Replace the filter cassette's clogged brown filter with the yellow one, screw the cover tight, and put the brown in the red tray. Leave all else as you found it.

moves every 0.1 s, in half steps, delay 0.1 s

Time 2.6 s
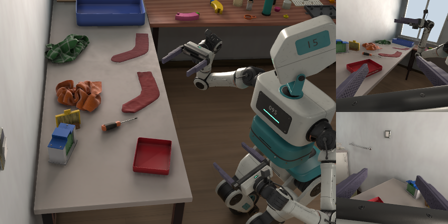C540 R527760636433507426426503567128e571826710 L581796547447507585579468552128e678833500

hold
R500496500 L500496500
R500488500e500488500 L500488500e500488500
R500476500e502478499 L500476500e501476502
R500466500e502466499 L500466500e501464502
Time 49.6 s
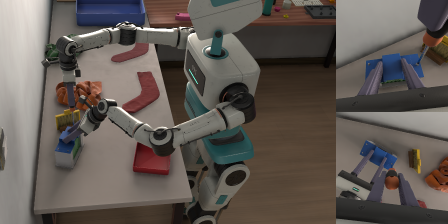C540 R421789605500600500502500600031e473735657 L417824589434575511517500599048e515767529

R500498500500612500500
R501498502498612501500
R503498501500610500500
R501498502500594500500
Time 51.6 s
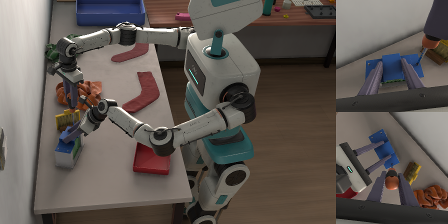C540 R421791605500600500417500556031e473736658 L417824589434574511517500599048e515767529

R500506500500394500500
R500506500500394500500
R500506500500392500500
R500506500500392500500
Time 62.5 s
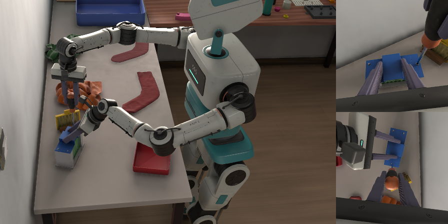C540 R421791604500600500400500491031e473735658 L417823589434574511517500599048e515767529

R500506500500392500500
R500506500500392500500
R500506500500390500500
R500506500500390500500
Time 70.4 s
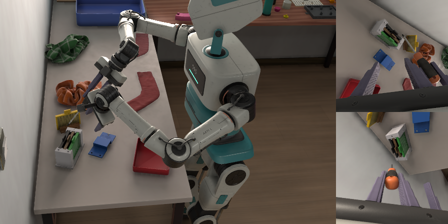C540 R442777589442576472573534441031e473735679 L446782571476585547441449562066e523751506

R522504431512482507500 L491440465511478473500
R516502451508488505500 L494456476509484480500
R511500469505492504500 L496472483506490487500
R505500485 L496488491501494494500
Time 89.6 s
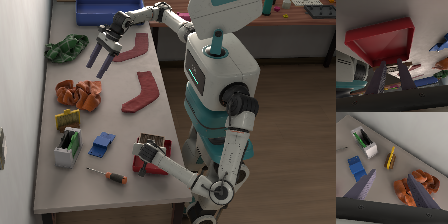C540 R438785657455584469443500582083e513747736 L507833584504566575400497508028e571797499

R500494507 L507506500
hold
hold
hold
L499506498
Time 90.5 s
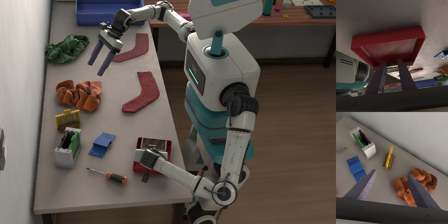C540 R438785658455584469443500582083e514747737 L508839583506565576400500508028e573798500

L499534498
L500528500
L502522499497502499500
L501514497
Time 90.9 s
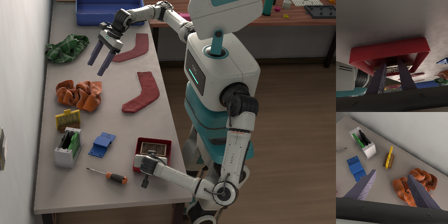C540 R438785658455584469443500582083e513747737 L509846583506565576400500508028e573799501

L499506498500500500500
hold
L500500500
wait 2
R500500500500502500471 L500500500500500500525
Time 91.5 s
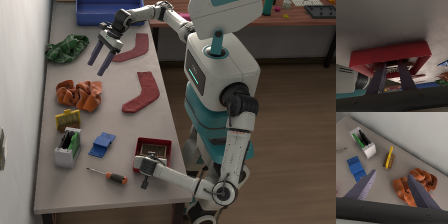C540 R438785658455584469443500582083e513747737 L508847583506565575400500508028e573800501

hold
hold
hold
hold
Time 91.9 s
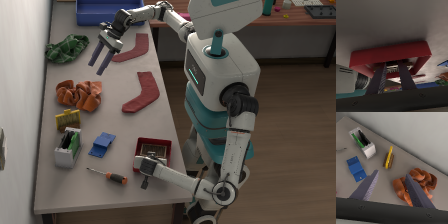C540 R438785658454584469444500583054e513747736 L508847583506565575400500508048e573800501

hold
R498502497501504497500
R491508489501514494500 L499498498
R481520479502530492500 L498494494
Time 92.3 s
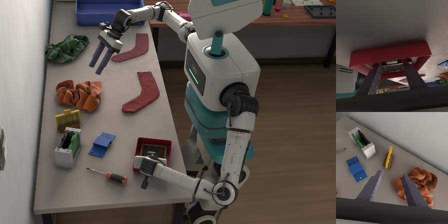C540 R437785657455585472448501586054e510749735 L508846583506565575400500508053e573799501

R474532467504548488500e421534437 L500488488
R466542455505566485500e401538407 L499476484
R458546446506580487500 L499460479
R456550443506586491500 L499446479
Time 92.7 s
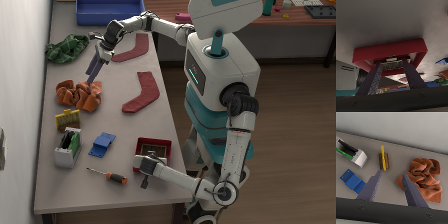C540 R430794648457590496493501600054e490757715 L508841580506565575400500508053e573797499

R457550442508590497500e423518357 L497436478499502503500
R459550441509588503500e438490357 L496432472497504509500
R457548442509586511500e452468357 L491436461491508520500
R460544450510580515500e469468358 L488442448486514530500
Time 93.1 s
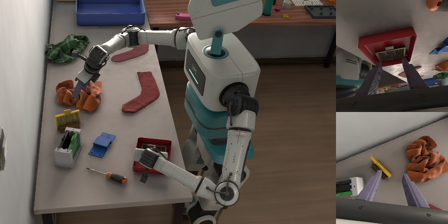C540 R420805635465589529557496582054e475756683 L507827573503568573401492511053e573791493

R464536456509568518500e487482367 L482448433481520541500
R471530464508554516500 L480454422476524547500
R480522473506538513500 L477454414469528551500
R489514483503524508500 L476452408466532551500
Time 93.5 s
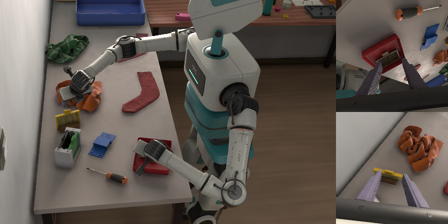C540 R414811627473582550586498550054e474754656 L502815556488579560413462533053e576781486

R494508494501510504500 L476452408463534550500
L476452408461534547500
L476452408458536542500
L476452405454536540500
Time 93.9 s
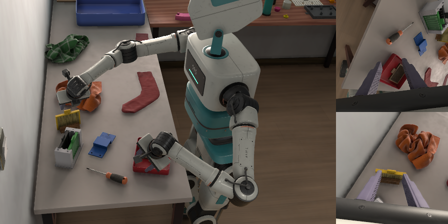C540 R413812626473581552589500546054e474754653 L496805535471587541443450566053e581770480

L476450405453536538500
L476450405451536534500
L476450405448538529500
L477450410447536525500
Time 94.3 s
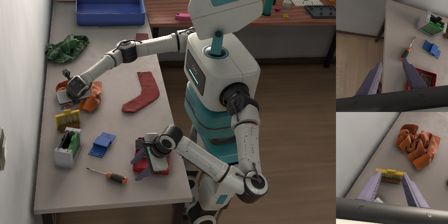C540 R413812626473581551589500547054e474754653 L491793514456588518478470593053e586761477

L481456419454530521500
L485464436462524515500
L490476456473516510500
L492484474483510506500
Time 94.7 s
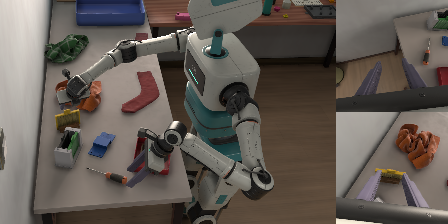C540 R413812626473582551589500547054e474754653 L487785500446584502499497600053e589756476

hold
hold
L500502500
hold
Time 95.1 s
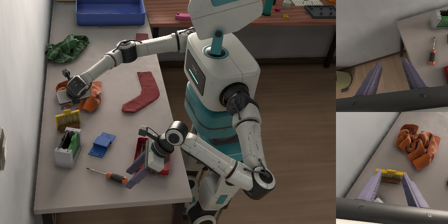C540 R413812626473582551589500547054e474754653 L487784499445584500501500600053e590756476

R500502500
R498510504
R494520509
R491528515
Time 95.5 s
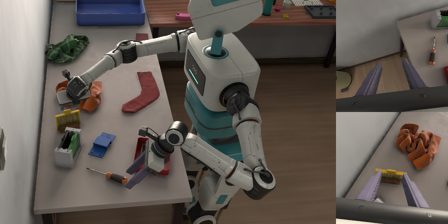C540 R413815627473582551589500546054e475755653 L487784498445584500501500600053e590756476

R489536519
R488538522
R487534520
R489528517
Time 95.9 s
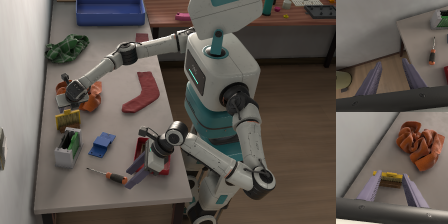C540 R410822632473581551589500546054e475759655 L487784499445584500501500600053e590756476

R493522512
R495512508
R498506504
hold
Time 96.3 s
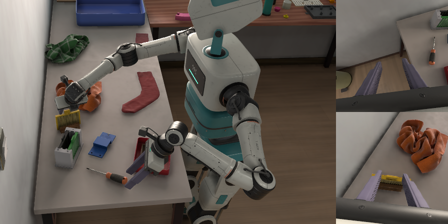C540 R409826634473582551589500546054e475760656 L487784498446584500501500600053e590756476

hold
R500500500500500500460
R500500500500500500460
R500500500500500500460
hold
R500500500500500500460
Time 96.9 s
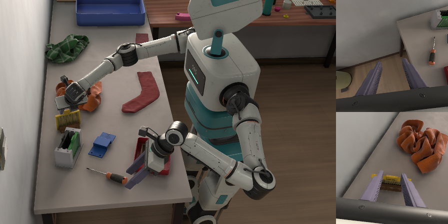C540 R409826634473582551589500546029e475760656 L487784498445584500501500600053e590756476

R500500500500500500490
R500500500500500500490
R500496500500500500490
R500494500
R500486500
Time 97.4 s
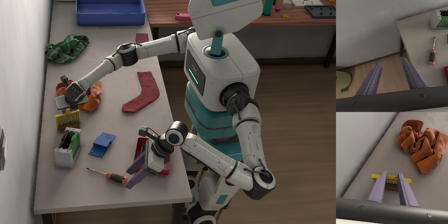C540 R409825634473582551589500547029e475760656 L487784498445584500501500600053e590756476

R500478500
R502468496499496498500
R505460490499492498500
R510452479497488499500
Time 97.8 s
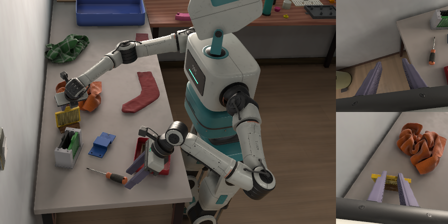C540 R409819633472582550587500549029e474757658 L487784499445584500501500600053e590756476

R514446467496480498500
R523446454498470497500
R528448441498464497500
R531452434498462497500
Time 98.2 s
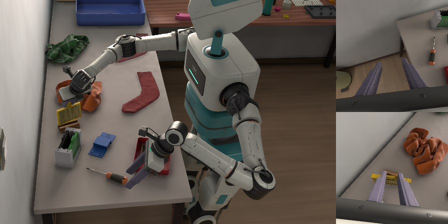C540 R414807623463584541574500567029e473752662 L487784499446584500501500600053e590756476

R534458428499462498500
R536466424500462500500
R537470421500460500500
R538478420498460501500
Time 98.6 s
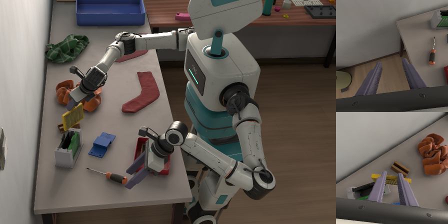C540 R421798606453584528551500586029e473748659 L487784498446584500501500600053e590756476

R540484419499462503500
R537492428502466503500
R531498437502470503500
R522500452501478504500
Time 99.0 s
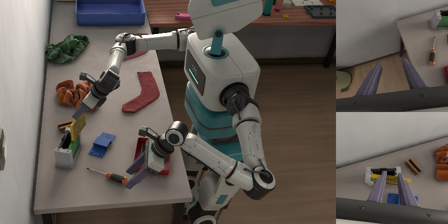C540 R429796590445582515526500596029e473747654 L487784498446584500501500600053e590756476

R515502469499484503500
R509502485
R504502495500498500500
hold
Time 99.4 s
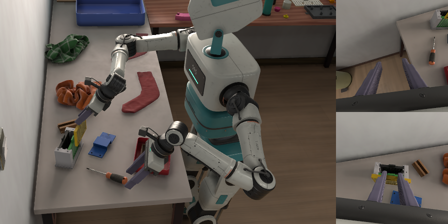C540 R431797585443582511519500598029e474747653 L487784499445584500501500600053e590756476

hold
R492500503
R482500505500498500500
R467500507
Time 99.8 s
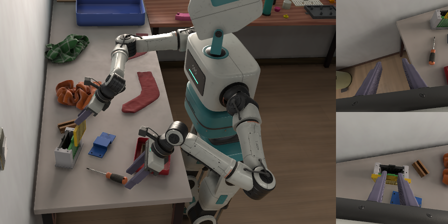C540 R430797586443582511519500598029e474747653 L487784498445584500501500600053e590756476

R456500510500496500500
R453502509
R456506510500496500500
R467510507
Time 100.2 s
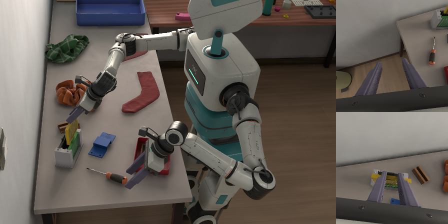C540 R420797588443582510516500599029e473747655 L487784498445584500501500600053e590756476

R479516504500498500500
R491522501
R497524499
R500522500
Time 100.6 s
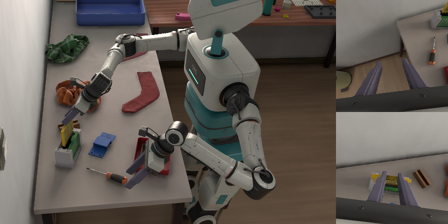C540 R417802588443582509515500599029e473749655 L487784498446584500501500600053e590756476

R500520500
R500520500
R500518500
R500516500
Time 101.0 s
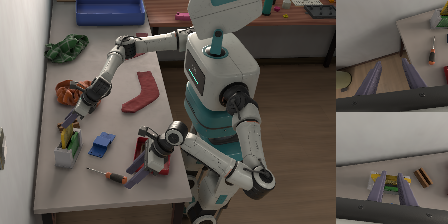C540 R417806588443582509515500599029e474751655 L487784498445584500501500600053e590756476

R503518501
R503516501
R500512500
R500508500
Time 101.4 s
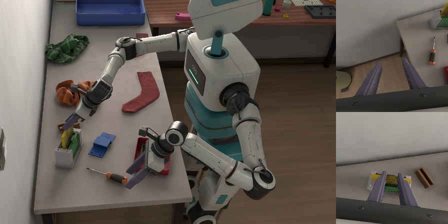C540 R417808589443582509515500599029e474752655 L487784498445584500501500600053e590756476

hold
hold
hold
R501512502
R501524502
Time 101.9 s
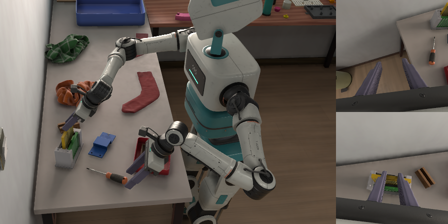C540 R417809588443582509515500599029e474753655 L487784498445584500501500600053e590756476

R500540500
R500550500
R501552502
R501548502
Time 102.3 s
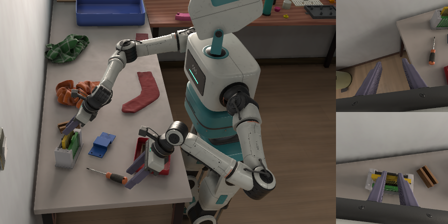C540 R417817589443582509515500599029e475757655 L487784498445584500501500600053e590756476

R500540500
R500530500
R501524502
R501520502
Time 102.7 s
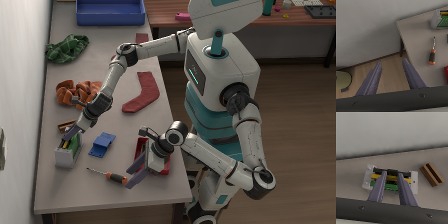C540 R417824589443582509515500599029e475760654 L487784498445584500501500600053e590756476

R500516500
hold
R500510500
R500508500
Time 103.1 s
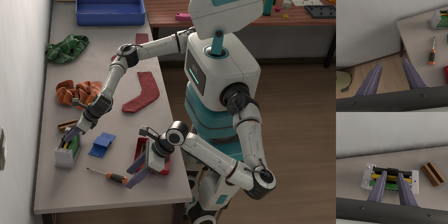C540 R417825589443581509515500599029e476761654 L487784499445584500501500600053e590756476

R500504500 L499500498
R500502500
R500500500
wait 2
R500500500502500499521 L500500500500500500520
hold
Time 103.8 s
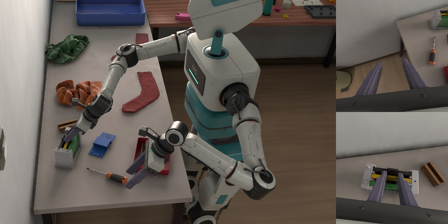C540 R417825589443582509515500599029e475761654 L487784498446584500501500600053e590756476

hold
hold
hold
R500500500
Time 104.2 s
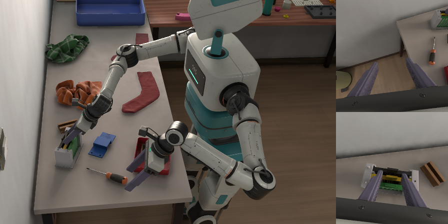C540 R417826589443582509515499599050e475761654 L487784498446584500501500600073e590756476

R502496499 L497504507
R506492498 L495508518500502500500
R512482500 L490516535500504500500
R518472505500498500500 L485526553500504500500
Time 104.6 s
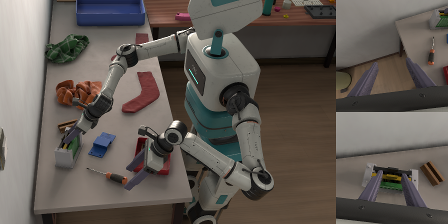C540 R419823588443582509515499599050e475760654 L486786503446584501502500600073e587758477

R521466515499494498500 L479534571498506501500
R524462530501490497500 L475542586500508500500
R523458550501486497500 L473544594501508502500
R519458566499482496500 L473544594501508502500
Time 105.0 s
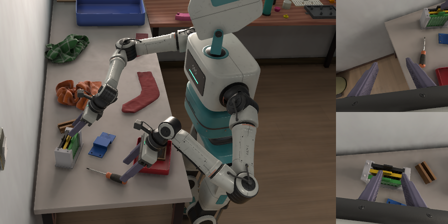C540 R424815595443582505508499600050e473756666 L481795520445584504507500600073e575768480

R517462577501478494500 L473544594500508500500
R516462583501474494500 L473546594500508500500
R517462584502474496500 L473546594501508502500
R517462584501474497500 L473546594501510502500
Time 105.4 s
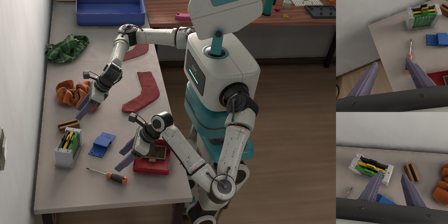C540 R428806612446584495489499599050e476751690 L475805542445583507513500599073e561779489

R517462584501474497500 L473544594500510500500
R515460586501474497500 L473544594498508501500
R515462586501476497500 L473544594499508503500
R517462584501476497500 L475546593501508502500
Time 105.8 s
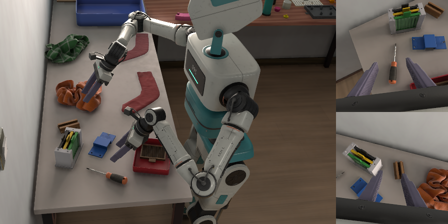C540 R432797631449584484470499595050e487747714 L469815563445583511520501598073e549788501

R518460582500474500500 L475544593501508502500
R516460583500474500500 L473544594501508502500
R515464578500476500500 L473544594501508502500
R514468569498478501500 L475544593501508502500
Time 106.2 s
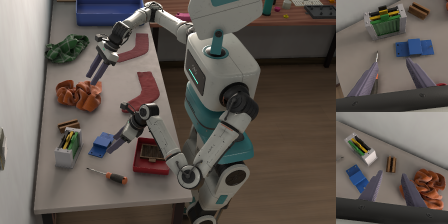C540 R436788649453584474452500588050e505743731 L464825584445583514526501597073e540794515

R511476553498484501500 L475542586501508502500
R507484536500490500500 L478536576501508502500
R503490519502494499500 L483528559501506502500
R501496509 L487520539501504502500
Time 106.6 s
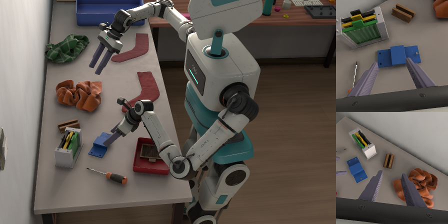C540 R438784658455584469444500583050e514742737 L459833601445582517531501595073e535797528

R501500502500500500500 L494512523
hold
L500500500
hold
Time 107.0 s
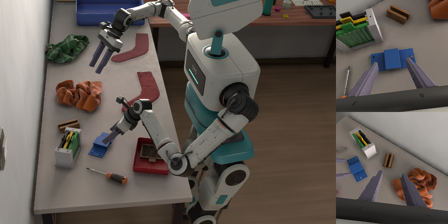C540 R438784658455584469444500583050e514742737 L458835604445582518532501595073e535797530

hold
L494508502
L486518504
L478532507
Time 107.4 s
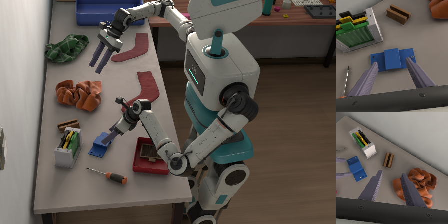C540 R438784658455584469444500583050e514742737 L457837604445582518532500595073e534797531

L472540511
L474538512e490494511
L478532507e485486503
L483522504e488490500
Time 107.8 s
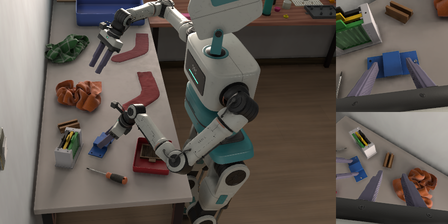C540 R438784658455584469444500583050e514742737 L451845606445582518532501595073e532796534

L491512504
L497504502
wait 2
L500500500500500500493
hold
